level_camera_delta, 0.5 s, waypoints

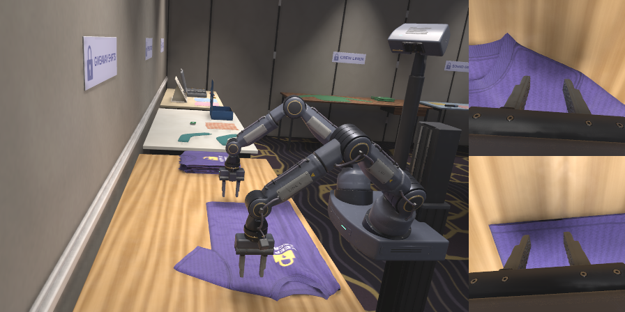R 32 661 1640, 1 100 0, 99 -1 12, 49. L 103 661 1023, 1 100 0, -99 1 -11, 49. Base. Camera 718, 2 28 96, 100 -8 0

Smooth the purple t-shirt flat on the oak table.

R496543496501500501500 L493542498500501501500 B500500500
